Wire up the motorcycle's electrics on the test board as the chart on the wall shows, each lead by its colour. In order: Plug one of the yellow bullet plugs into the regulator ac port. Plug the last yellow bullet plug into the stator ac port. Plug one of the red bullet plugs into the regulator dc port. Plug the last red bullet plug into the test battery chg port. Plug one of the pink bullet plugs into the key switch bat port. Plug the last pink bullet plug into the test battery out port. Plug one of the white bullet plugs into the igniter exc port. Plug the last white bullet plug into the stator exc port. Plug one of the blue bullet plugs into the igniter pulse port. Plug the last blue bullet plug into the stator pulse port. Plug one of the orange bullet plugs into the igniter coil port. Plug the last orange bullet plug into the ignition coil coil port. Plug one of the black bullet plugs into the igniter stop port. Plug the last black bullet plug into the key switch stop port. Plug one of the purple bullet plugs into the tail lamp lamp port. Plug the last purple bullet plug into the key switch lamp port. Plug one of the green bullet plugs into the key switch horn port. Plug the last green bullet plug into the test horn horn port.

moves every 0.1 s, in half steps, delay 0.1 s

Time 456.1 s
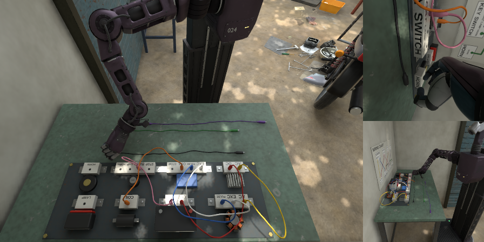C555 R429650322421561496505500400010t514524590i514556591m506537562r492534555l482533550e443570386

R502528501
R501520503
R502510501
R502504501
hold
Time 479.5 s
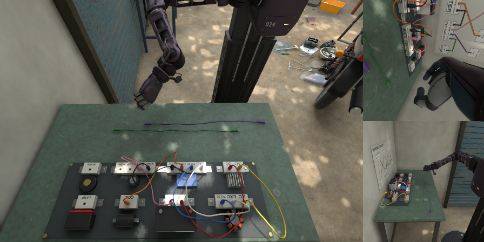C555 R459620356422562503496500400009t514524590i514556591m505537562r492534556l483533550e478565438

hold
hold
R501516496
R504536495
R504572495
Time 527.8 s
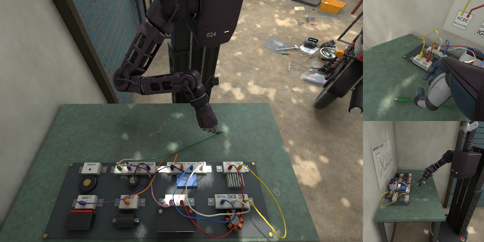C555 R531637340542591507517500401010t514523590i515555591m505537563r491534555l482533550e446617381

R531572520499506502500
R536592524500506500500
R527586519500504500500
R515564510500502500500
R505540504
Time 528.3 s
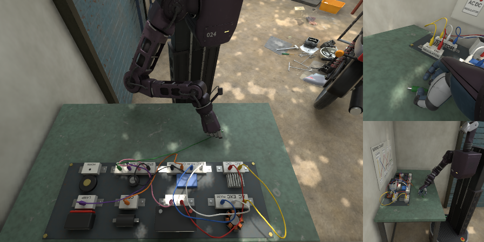C555 R537655344542591506513500401010t514523590i515555591m505537563r491534555l482533550e452625389

R501526503
hold
hold
hold
Rt500504501i500496501
hold
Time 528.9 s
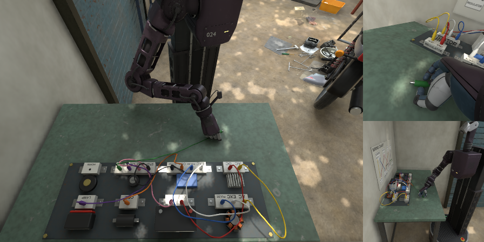C555 R537659345542591505513500401010t515524590i515555591m505537563r491534555l482533550e453627392

Ri500496501
Rt499503500i500495500
hold
Ri500495500
Rt500502498i501496498m500500499
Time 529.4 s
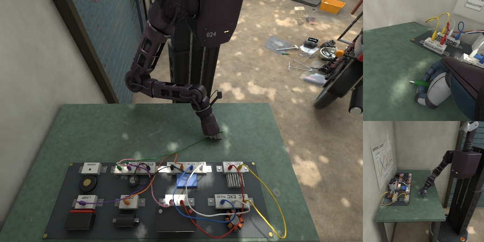C555 R537659344542591505513500401003t515527590i515550592m506537563r491534555l482533550e453627392

Rt501511494i503489493m500500497r500500498l500500498
Rt502519488i504482487
Rt502522487i502480486m500500497r500500497l501500498
Ri499482488m500500497l501501498
R501488498i502482487r500500498
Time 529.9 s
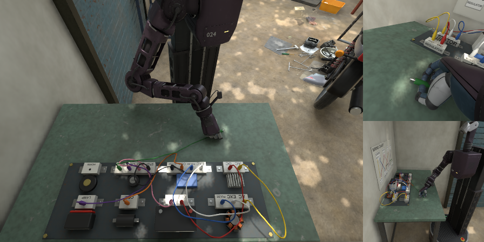C555 R537659345542591505513500401000t515529589i517546590m506537559r491534553l482533548e453627392

R499472497499500502500m500500497r500500498l500500498
R494444498496496505500t503519488i503483488r500500498l500500498e491484473
R486422497489492511500t503515492i503486492m500500497r500500498e483474460
R464402489482484519500t502510495i502490495r500500498l500501498
R439400480475480527500t502511494i502489493m500500498r500501498
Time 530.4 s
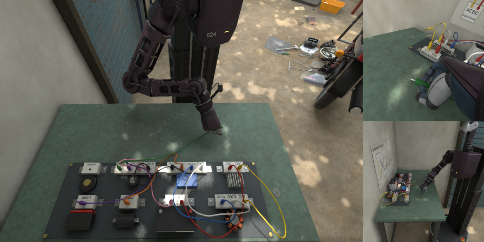C555 R535648344537593503516496401000t514529590i516547591m506537555r492534550l482534545e451624388

R412420473471476532500t502514492i503487491m500501498r500501498l500501498
R390448468470474536500t502516490i503485489
R378474467469472538500t503518489i504483488r500501499l500501499
R375488468467472537500t502514492i503487491r500501499l500501499
R375496468464472538500t502510495i502490494m500500499r500501499
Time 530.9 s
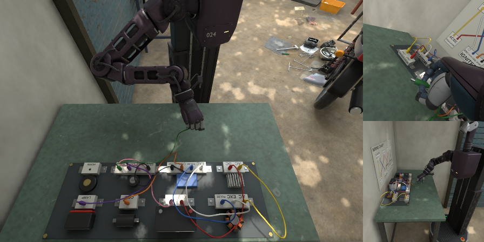C555 R509633336512598484540480410000t514529589i516546591m506538553r492535548l482535543e432602382

R378498467464472540500t502513494i503488493r500501499
R380498468463470542500t501511495i502490494
R381500469463468542500t501510496i502491495e500334483
R379500470465468542500t501510495m500500501e508374495
R375498468464470540500e504418512
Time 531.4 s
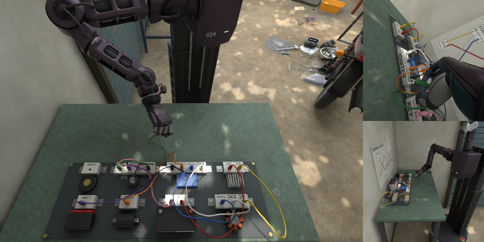C555 R478633327488588454568474432001t514528590i516546591m506538552r492536547l481536542e420559383

R373498468464470540500e503452514
R375498468464470540500t502511495i502490494
R373500468464472540500t502510495i502491494
R375500468467472537500
R376500467470474536500
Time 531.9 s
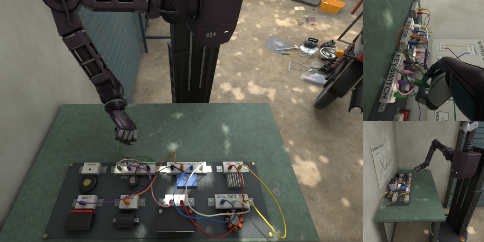C555 R446632318477564426590484459001t514528590i516546591m506538553r492536547l481536542e420547386

R377504463470476534500
R385516453472478528500i502491495
R399526445478482524500t501511495i502490494
R433532450488490515500t502514493i503488492
R467528462t502516492i503486491
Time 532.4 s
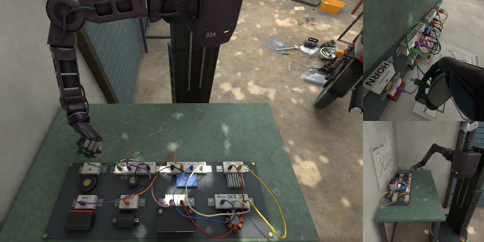C555 R420634308481542411597498478001t515528590i516546591m506538553r492536547l481536542e419558386

R491516478t502518490i503484489
Rt502517490i503485489
Rt502512494i502489493m500500499
Rt502509496i501491495
hold
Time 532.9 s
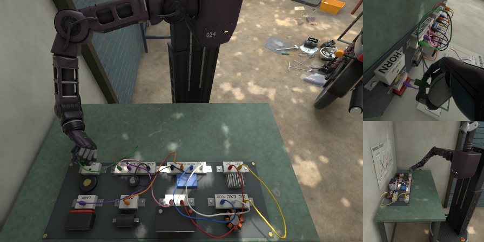C555 R415638303481540410598500479000t514529590i516546591m506538553r492536547l481536542e419568386

Rt502510495
hold
R504498501
hold
R504498501t505510495m500500501
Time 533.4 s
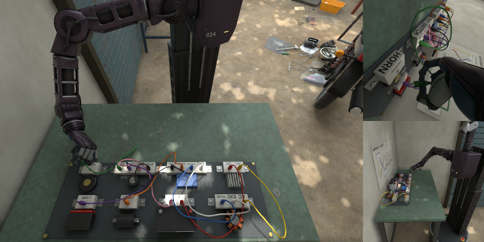C555 R415638303480539410598500479000t512529590i522545590m506538552r492536547l481536542e419568386

hold
hold
hold
Rt505510495i496491494
hold
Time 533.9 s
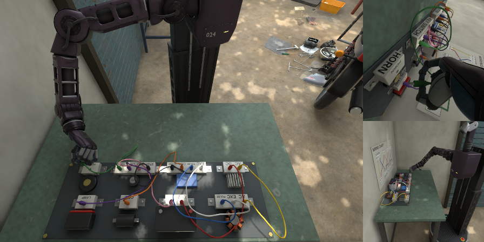C555 R415638303480540410598500479000t513529590i522545591m506538553r492536547l481536542e419568386

hold
Ri501491495
hold
hold
hold
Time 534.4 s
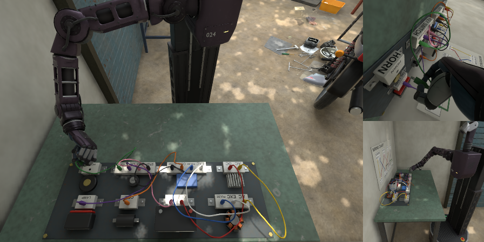C555 R415638303480539410598500479001t517529590i516546591m506538553r492536547l481536542e419568386

hold
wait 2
R502508501496500500500
R501518503494500500500
R501526503492500499500t500510495
R499524502494500500500
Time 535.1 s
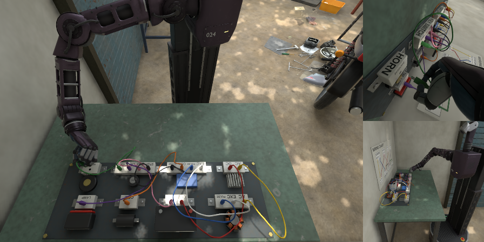C555 R415640303481537409598500479001t517529590i516546591m506538553r492536547l481536542e419570386

R499522502496502500500
R501518503
R504516501
R504512501
R502510501
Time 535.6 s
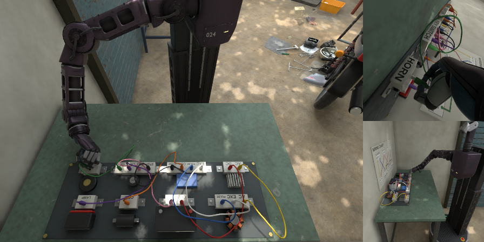C555 R415645303480535408598499478001t517529590i516546591m506538553r492536547l481536542e420577387

R503506499
R504508500t499511495i502490494
R504508501t500513493i503488492
Rt501515492i503486490
Rt502517490i503484488
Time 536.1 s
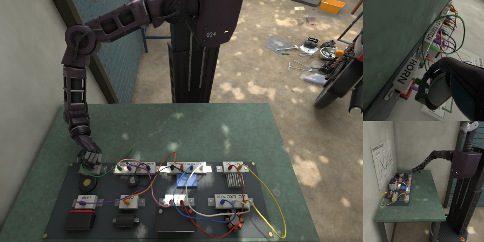C555 R416646303480534408598499478001t515529590i516547591m506538553r492536547l481536542e420579387

Rt503519489i504482487
Rt503521487i505481485
hold
R500506500
R500510500
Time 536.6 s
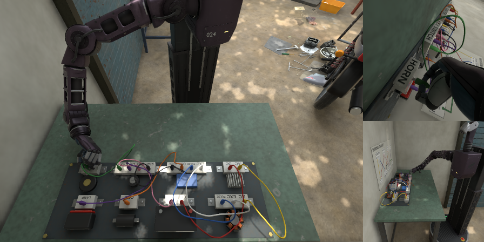C555 R415646303480534408598499478000t515530589i516547591m506538553r492536547l481536542e420579387

R499514502
R499518502
R499520502
R497522501
R497520503
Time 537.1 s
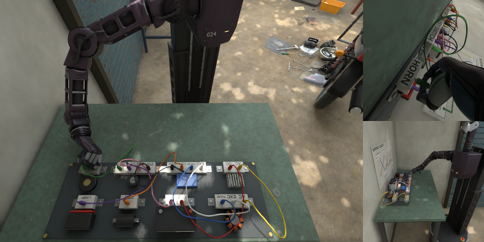C555 R415647303480534408598499478000t513530589i516547591m506538553r492536547l481536542e421581386

hold
hold
R500500500
R502492501
R502492501
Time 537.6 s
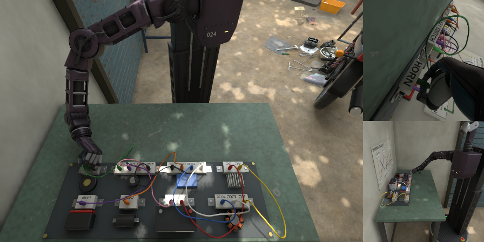C555 R415648303480535408598499478000t513530589i516547591m506538553r492536547l481536542e421582386

hold
R502494501
hold
hold
R502496501t501511495i502488493
R502498501t499500500i500499500
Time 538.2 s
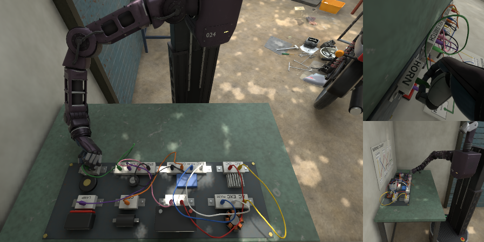C555 R415648303480535408598499478000t515530589i516547591m506538553r492536547l481536542e421581387

Rt500498500i500502500
R502498505t500496500i499503500
R505494515t500494501i499506499m500499502r500500501l500499502
R509488527t500494500i499506499m500499506r500498505
R513464545t500498501i499505500m500498506r500499504l501498505
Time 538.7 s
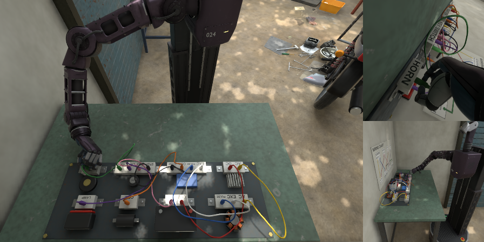C555 R415648303480534408598499478004t515527590i516550592m506538553r492536547l481536542e420580387

R516438559i499502500m500499506r500498504l501498505
R516412561i500500501m500500504r500499504
R515396557r500499504l500500502
R516394559m500501502r500500503l500500502
R518402571
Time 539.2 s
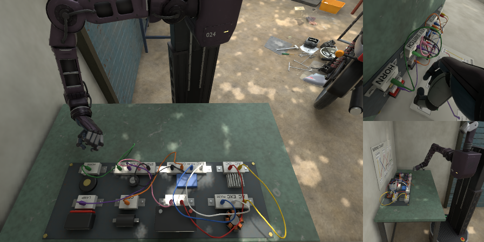C555 R418632316479535409598499478009t514524591i515555592m506536561r492533554l482533548e420554384

R521430587e516418521
R523456594498500499500e501446543
R521480582e491474548
R515492557e491490535
R509500527e495498519
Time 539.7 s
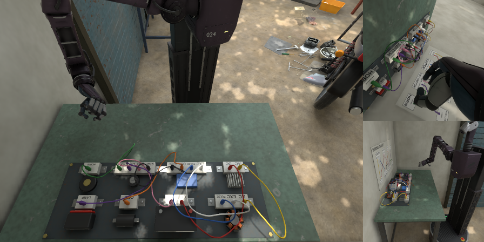C555 R423616336479534409597499477010t514524591i515555592m506537562r492534555l482533550e423535389

hold
R504500501
hold
hold
hold
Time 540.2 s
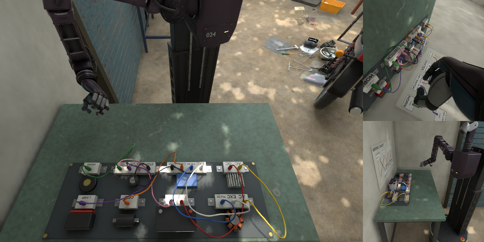C555 R424616340479534408597499478010t514524591i515555592m506537562r492534555l482533550e423534392

R503500499
hold
hold
hold
hold
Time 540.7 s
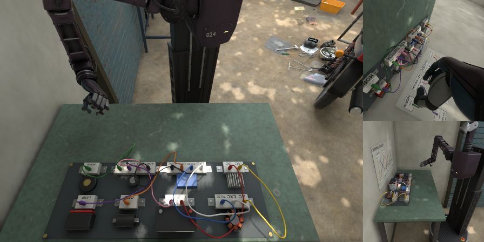C555 R424616340479534408597499478010t514524591i515555592m506537562r492534555l482533550e423534392

hold
hold
hold
hold
hold
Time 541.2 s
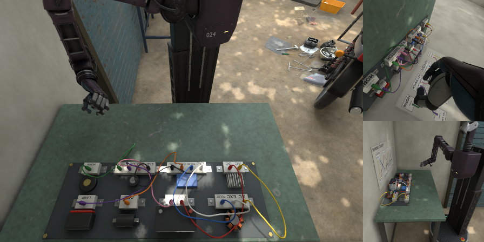C555 R424616340479534408597499478010t514524591i515555592m506537562r492534555l482533550e423534392

done
